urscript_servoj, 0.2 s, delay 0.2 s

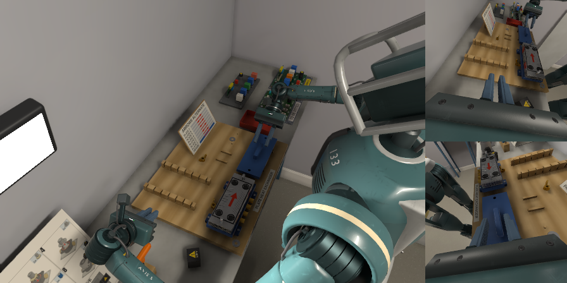R joints 35 57 -48 84 -61 78 -94, 415 -237 98, -16 80 -58, 98 20 1, 34. L joints 22 36 1 87 -90 93 -69, 485 267 164, 18 -81 -56, -98 -21 0, 10. Torso joints 506. Base. Camera 69 565 946, 41 -57 -71, -80 -60 2
servoj([0.6051, 0.9929, -0.8313, 1.4724, -1.0627, 1.3663, -1.6418]) # right
rq_move(177) # right
servoj([0.3794, 0.6288, 0.0104, 1.5168, -1.5696, 1.6244, -1.1996]) # left
rq_move(232) # left
set_torso([0.506])
set_base([0.000, 0.000, 0.0000])

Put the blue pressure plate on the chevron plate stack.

servoj([0.5765, 0.9303, -0.8557, 1.4235, -1.0918, 1.3307, -1.6770]) # right
